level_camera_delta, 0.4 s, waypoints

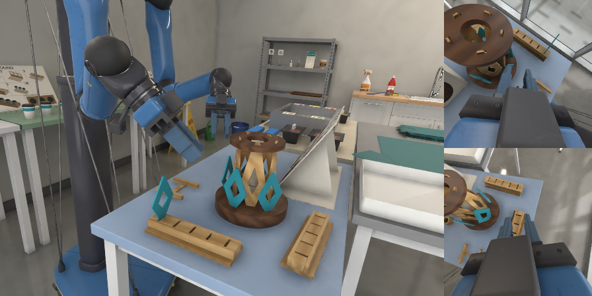R -42 169 486, 70 71 -3, -5 0 -100, 28. L 9 206 776, 4 65 -76, -100 0 -5, 28. Camera 409, 2 31 95, 100 -7 0

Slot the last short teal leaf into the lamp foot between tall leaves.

R494475397501577505500 L437551415496533500500
